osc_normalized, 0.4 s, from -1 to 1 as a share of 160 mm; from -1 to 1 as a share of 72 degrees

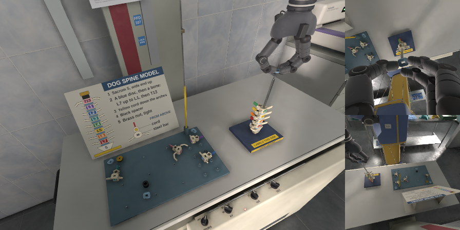R 582 -333 316, -1 0 -100, -41 -91 0, 10, tips 0 -20 159, 15 19 161, -15 6 158. Base. Camera 264 183 616, 69 -27 -67, -44 -89 -9

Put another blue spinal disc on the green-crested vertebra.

[-0.003, 0.012, -0.026, 0.001, 0.001, -0.042, 1.00, 0.000, 0.000, 0.000, 0.000, 0.000, 0.000, 0.000, 0.000, 0.000, 0.000, 0.000, 0.000]
